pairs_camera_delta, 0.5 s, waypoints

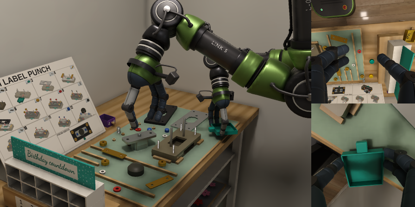R 224 83 1376, -1 93 38, -18 -37 91, 66, tips 0 -42 145, 12 42 146, -12 42 146. L -25 34 895, -2 93 37, -66 27 -70, 49, tips 0 34 145, 12 -33 147, -12 -33 147. Base. Camera 630, 2 -93 -37

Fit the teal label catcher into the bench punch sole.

R: position x=-13 y=+15 z=-46 rotation rx=+3.7 ry=-37.9 rz=-10.6 grip=-14 thumb thumb_x=+0 thumb_y=+17 thumb_z=-3 index index_x=+0 index_y=-15 index_z=-2 middle middle_x=+0 middle_y=-15 middle_z=-2 | L: position x=+0 y=+0 z=+0 grip=-1 thumb thumb_x=+0 thumb_y=+0 thumb_z=+0 index index_x=+0 index_y=+0 index_z=+0 middle middle_x=+0 middle_y=+0 middle_z=+0 | base forward=-1 left=+0 turn_left=+0.0
